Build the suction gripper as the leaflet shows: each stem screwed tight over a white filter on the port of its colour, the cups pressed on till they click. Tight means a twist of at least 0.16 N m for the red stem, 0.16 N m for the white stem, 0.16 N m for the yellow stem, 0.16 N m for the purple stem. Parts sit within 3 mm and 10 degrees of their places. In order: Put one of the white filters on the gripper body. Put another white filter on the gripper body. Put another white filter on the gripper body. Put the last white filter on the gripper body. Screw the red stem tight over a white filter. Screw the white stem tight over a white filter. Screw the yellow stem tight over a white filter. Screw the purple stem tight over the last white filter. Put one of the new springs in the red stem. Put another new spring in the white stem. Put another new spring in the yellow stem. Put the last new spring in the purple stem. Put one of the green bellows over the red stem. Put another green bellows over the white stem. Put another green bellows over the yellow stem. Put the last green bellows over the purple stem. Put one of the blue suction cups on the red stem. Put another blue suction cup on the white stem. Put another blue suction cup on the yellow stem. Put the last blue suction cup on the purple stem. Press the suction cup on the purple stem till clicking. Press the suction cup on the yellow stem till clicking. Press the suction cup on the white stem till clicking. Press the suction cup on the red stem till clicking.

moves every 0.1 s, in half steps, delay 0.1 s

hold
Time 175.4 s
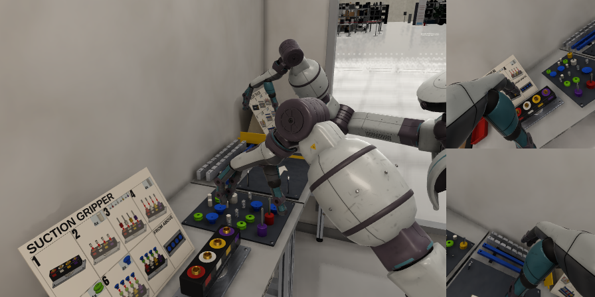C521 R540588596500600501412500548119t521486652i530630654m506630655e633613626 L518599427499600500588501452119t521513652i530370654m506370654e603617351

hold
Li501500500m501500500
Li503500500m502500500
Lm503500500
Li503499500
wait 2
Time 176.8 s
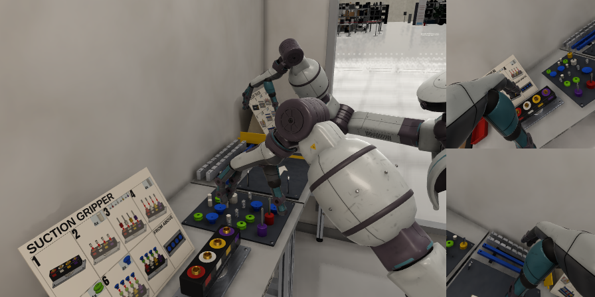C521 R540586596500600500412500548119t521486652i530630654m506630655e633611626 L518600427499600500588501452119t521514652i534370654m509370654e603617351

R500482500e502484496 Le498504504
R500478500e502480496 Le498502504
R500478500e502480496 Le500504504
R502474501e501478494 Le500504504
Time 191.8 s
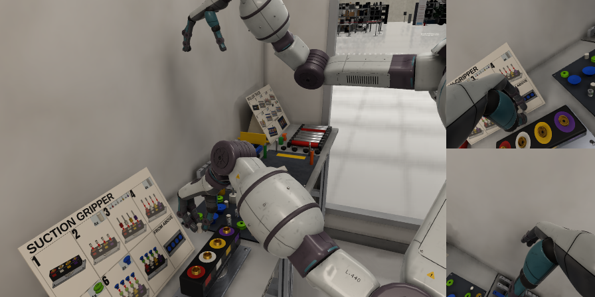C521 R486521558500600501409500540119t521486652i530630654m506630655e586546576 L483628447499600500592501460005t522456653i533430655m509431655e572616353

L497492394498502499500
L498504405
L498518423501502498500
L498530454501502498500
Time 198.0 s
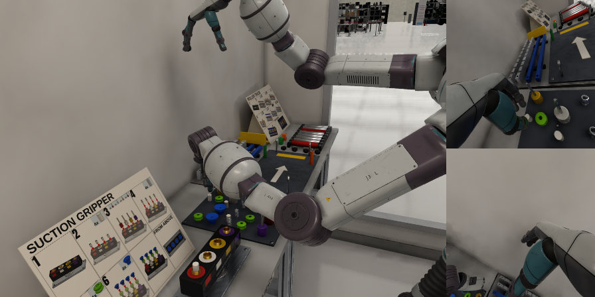C521 R486521558500600501409500541119t521486652i530630654m506630655e586546576 L484649543500600500518500402022t522463653i534421655m509420655e549614427

L500548500
L501532498
L501516498
hold
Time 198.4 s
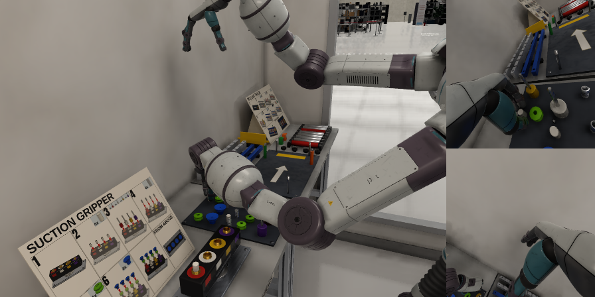C521 R486521558500600501409500541119t521486652i530630654m506630655e586546576 L484657543500600500518500402022t522463653i534421655m509420655e551617427

hold
hold
Lt500496500i500504500m500504500
L500502500t500495500i500506500m500506500
Lt500495500i500506500
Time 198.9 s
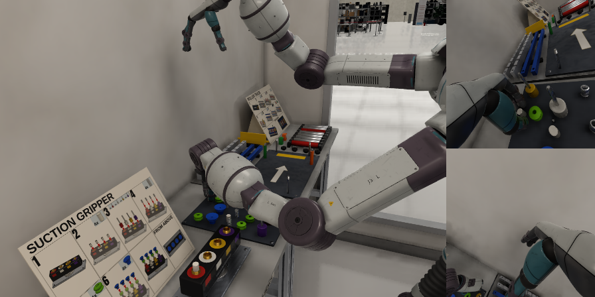C521 R486521558500600501409500541119t521486652i530630654m506630655e586546576 L484658543500600500518501402021t522463653i534422655m509421655e552618427

Lt500495500i500506500m500506500
Lt500495500i500506500m500506500
Lt500495500i500506500m500506500
Lt500499499i500502499m500502499
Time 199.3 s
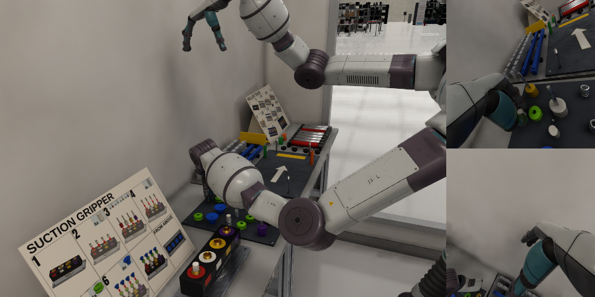C521 R486521558500600501409500541119t521486652i530630654m506630655e586546576 L484658543500600501518501402007t522457654i534430655m509429655e552618427

L498498499t500495498i499502499m500502498
L500482496t500491497i499503498m500503497
L500464487500496500500t501489497i499504499m500504498
L502458461500490500500i499504498
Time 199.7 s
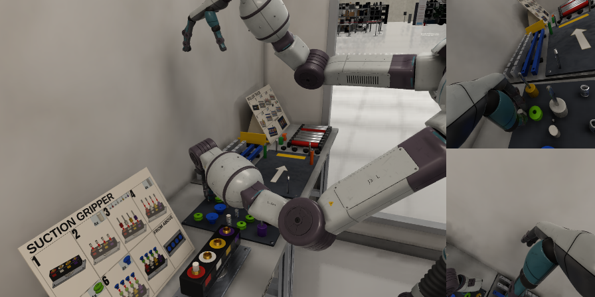C521 R486521558500600501409500541119t521486652i530630654m506630655e586546576 L484657543500600500518500402006t522456653i534431655m509429655e551617426

L504464433500484500500m500505498
L503474408500478500500i499505498
L503478399500474500500
L502480396498474499500
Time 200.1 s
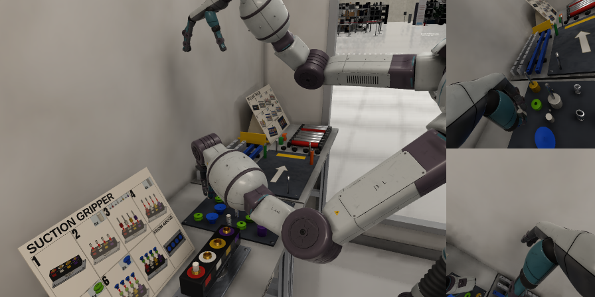C521 R486521558500600501409500540119t521486652i530630654m506630655e586546576 L484648528499600501532501405005t522455653i534430654m509429655e553620409

L504480397499474497500
L504482397499474497500
L504482397498474499500
L505482395498474499500
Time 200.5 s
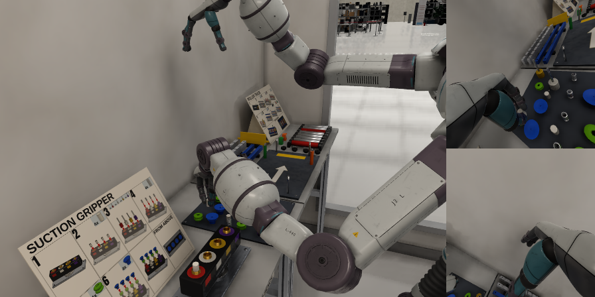C521 R486521558500600501409500540119t521486652i530630654m506630655e586546576 L485645508499600501547501412005t522455653i534431654m509429655e557622394

L505480395498474499500
L504482397498472499500
L504480397498472499500
L504482397498474499500
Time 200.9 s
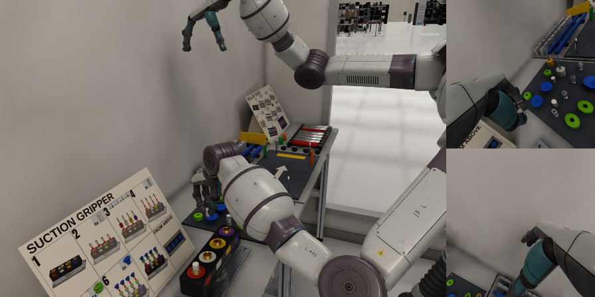C521 R486521557500600501409500540119t521486652i530630654m506630655e586546576 L486640484499600501566501425005t522455653i534431654m509429655e565621372

L504480397500474500500
L504480397500474500500
L505480395498474499500
L504482397499474497500
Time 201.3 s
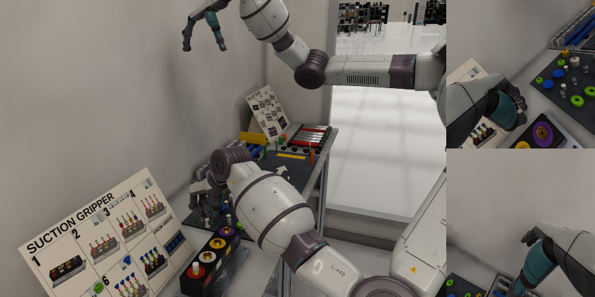C521 R486521558500600501409500540119t521486652i530630654m506630655e586546576 L487636464499600501577502437005t522455653i534431654m509429655e571619359

L503482399499474497500
L504484406498476499500
L502488419497480501500
L501506447498486499500
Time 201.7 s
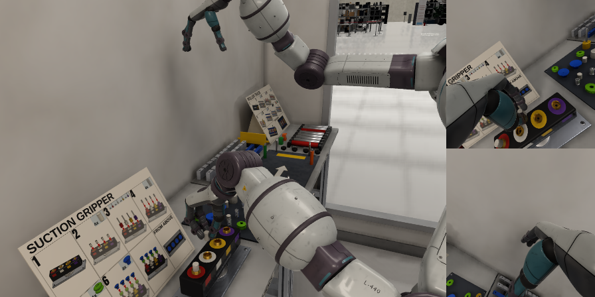C521 R486521557500600501409500540119t521486652i530630654m506630655e586546576 L488632443499600501588501452005t522455653i534431654m509429655e579613344

L501520471498492499500
L500518491
hold
hold
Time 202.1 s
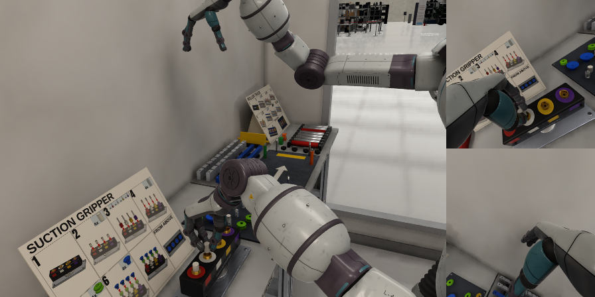C521 R486521558500600501409500541119t521486652i530630654m506630655e586546576 L488634435499600500591501459005t522455653i534431654m509429655e583612339

hold
L500506500
L500512500
L500514500
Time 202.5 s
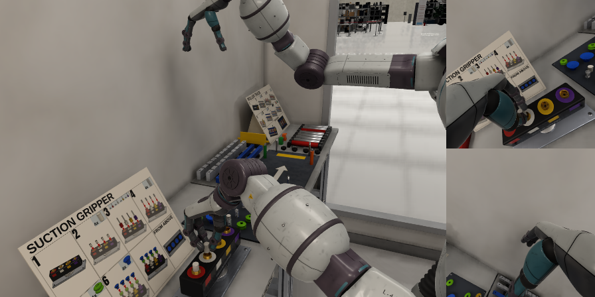C521 R486521558500600501409500541119t521486652i530630654m506630655e586546576 L488635436499600500591500458005t522455653i534431654m509429655e583612339

L500512500
L500512500
L500512500t501493498i499503499m499504498
L500508500t500498500i500501500m500501500
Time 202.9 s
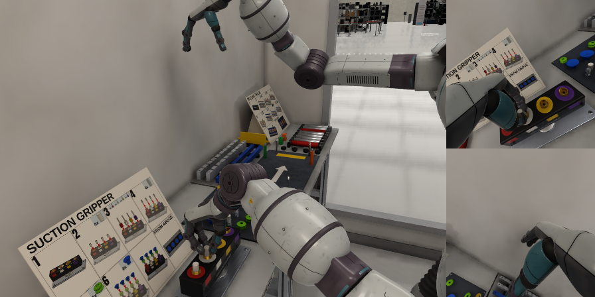C521 R486521558500600501409500541119t521486652i530630654m506630655e586546576 L488638435499600500591500458005t522455653i534431654m509429655e584613340

Lt500501500i500499500m500499500
hold
Lt500501500i500499500m500499500
Li500499500m500499500
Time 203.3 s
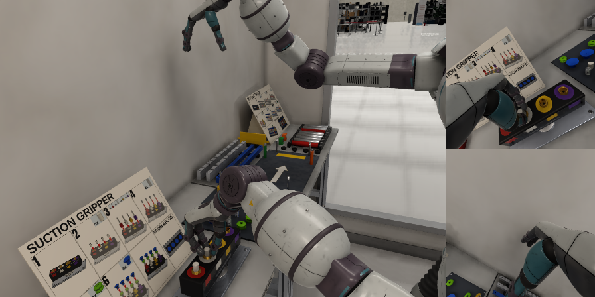C521 R486521558500600501409500541119t521486652i530630654m506630655e586546576 L488639435499600500591500458008t522457653i534429655m509428655e584613340

Lt500503500i500497500m500497500
Lt500507499i500491499m500492499
Lt500507500i500491500m500492500
Lt500504500
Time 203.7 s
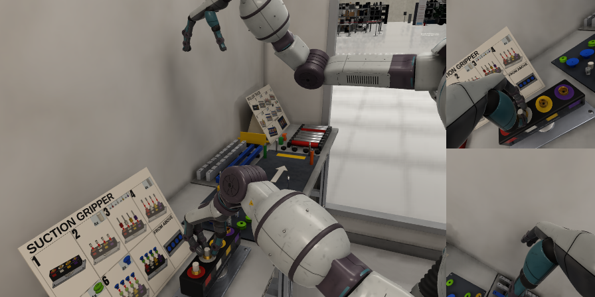C521 R486521558500600501409500541119t521486652i530630654m506630655e586546576 L488639435499600500591500458018t522461653i534424654m509423654e584613340

Lm500498500
Li499500500
hold
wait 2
L501480503
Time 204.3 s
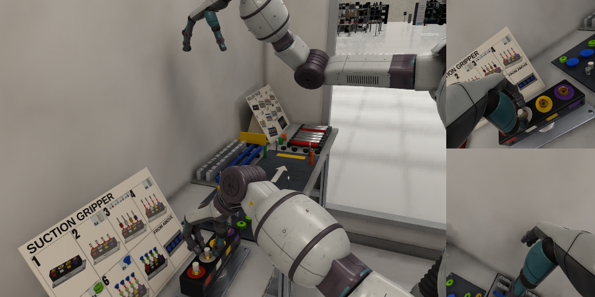C521 R486521558500600501409500541119t521486652i530630654m506630655e586546576 L488639435499600500591500458024t522464653i533420655m509419654e584613340

L502462510t500499500i500501500m500501500
L504452533t500497500
L508460560500498500500t500499500
L511478586m500501500
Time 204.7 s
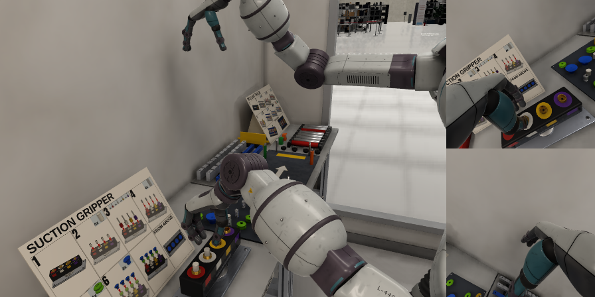C521 R486521557500600501409500541119t521486652i530630654m506630655e586546576 L489630442499600500591501459022t522462653i533421655m509420654e579614344

L512496602500498500500
L512508606498496499500
L512508606
L514506607500498500500
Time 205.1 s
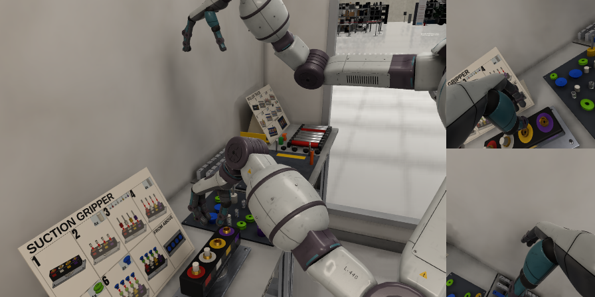C521 R486521558500600501409500541119t521486652i530630654m506630655e586546576 L492631464500600499592500461022t522463653i533421655m509421654e570621362

L514506607502498501500
L515508605
L515508605500498500500
L514506607500496500500
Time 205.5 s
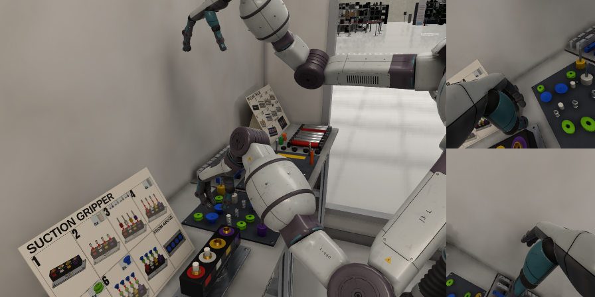C521 R486521557500600501409500541119t521486652i530630654m506630655e586546576 L494632483500600500593500462022t522463653i533421655m509421654e566625377

L514506607
L515508605499498502500
L515506605499498502500
L515506605501498503500
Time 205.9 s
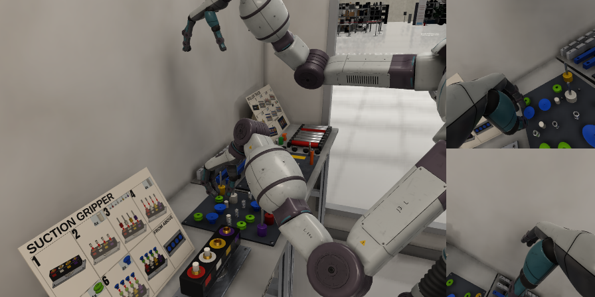C521 R486521558500600501409500541119t521486652i530630654m506630655e586546576 L497634506500600499593500464022t522463653i533421655m509421654e563628398

L514508603502496501500e493500588
L511522590
L508532571
L505538540
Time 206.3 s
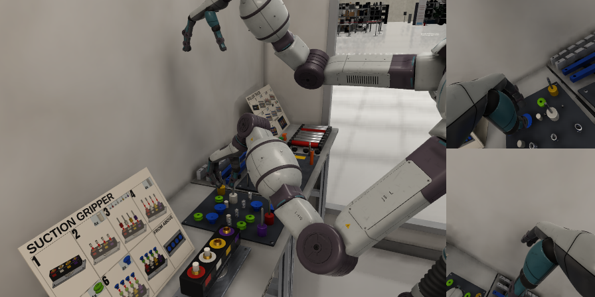C521 R486521558500600501409500541119t521486652i530630654m506630655e586546576 L500638528500600500594500466022t522463653i533421655m509421654e562629419

L502534514
L502522501
L501508498
L500500500
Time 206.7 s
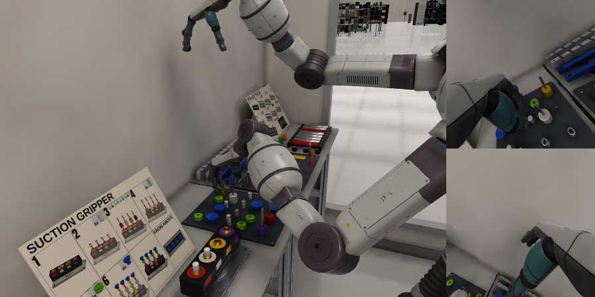C521 R486521557500600501409500541119t521486652i530630654m506630655e586546576 L500642530500600500594500466022t522463653i533421655m509421654e563631420

hold
hold
hold
L500520500
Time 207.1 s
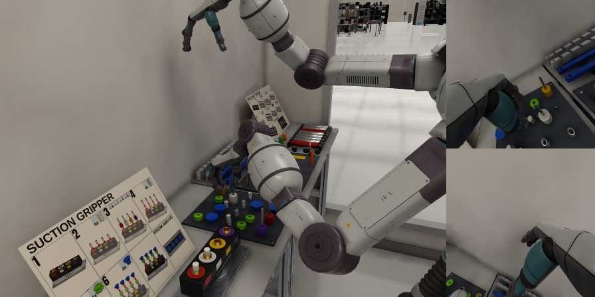C521 R486521558500600501409500541119t521486652i530630654m506630655e586546576 L501642530500600500594500466022t522463653i533421655m509421654e563631420

L500540500
L502558501
L500556500
L500548500e512510490
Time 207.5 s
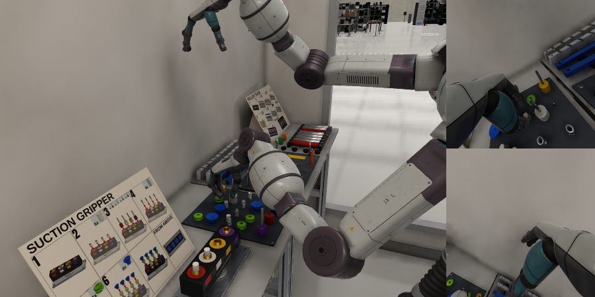C521 R486521557500600501409500541119t521486652i530630654m506630655e586546576 L501651530500600500594500466022t522463653i533421655m509421654e566633419

L500534500e506504492
L500518500
hold
hold
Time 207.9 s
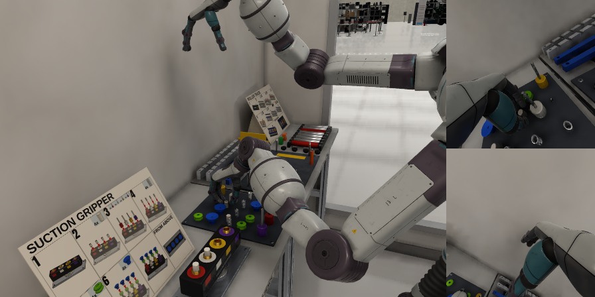C521 R486521557500600501409500541119t521486652i530630654m506630655e586546576 L501657530500600500594500466022t522463653i533421655m509421654e568634418

hold
L500500500t500498500i500501500m500501500
L500502500t500495500i500505500m500505500
hold
Lt499495500i500505500m500505500
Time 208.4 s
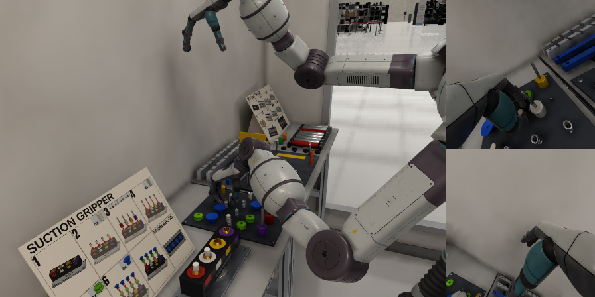C521 R486521558500600501409500541119t521486652i530630654m506630655e586546576 L501658530500600500594500466016t522460653i533423655m509423654e568635418

Lt499495500i500505500m500505500
Li500505500m500505500
Lt500500499i500505500m500502500
L500498500t501497499i500501499
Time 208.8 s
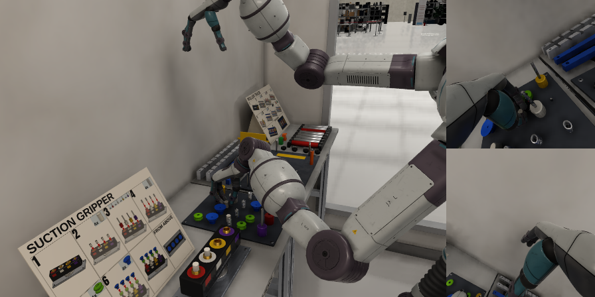C521 R486521558500600501409500541119t521486652i530630654m506630655e586546576 L501657530500600500594500466008t521457654i534429655m509428655e568635418

L501480498t501493498i500501499m500502499
L500458496t501490497i499502498m500503498
L498438481t501493498i499502499m500502498
L498432463i499504499m499503498
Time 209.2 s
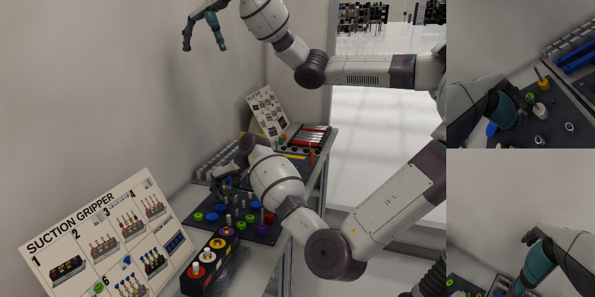C521 R486521558500600501409500541119t521486652i530630654m506630655e586546576 L501652529499600500594501466006t521455653i534428654m509428654e567634418

L494440435
L491454413498502499500t501493498e488486429
L492472398498504499500t501492498i499505499m500504499e495488411
L491480395i499505498e502490405
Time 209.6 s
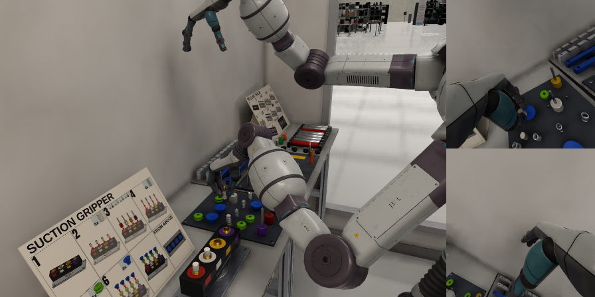C521 R486521558500600501409500540119t521486652i530630654m506630655e586546576 L499639512499600500594501465006t521455653i534428655m509429654e564630404

L492486394501504498500
L491484395
L491484395498504499500
L493486396
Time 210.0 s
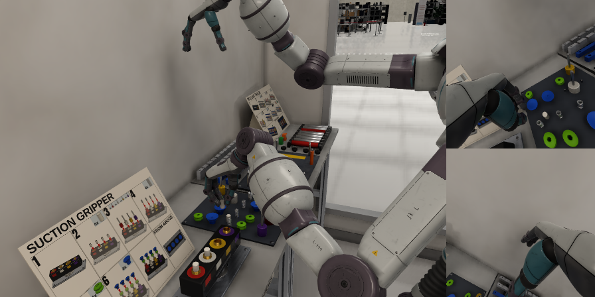C521 R486521558500600501409500540119t521486652i530630654m506630655e586546576 L498636490499600500593501462006t521455653i534428654m509429654e567628384

L491486395499502497500
L492486394501502498500
L492484394500504500500t500492498
L493486396
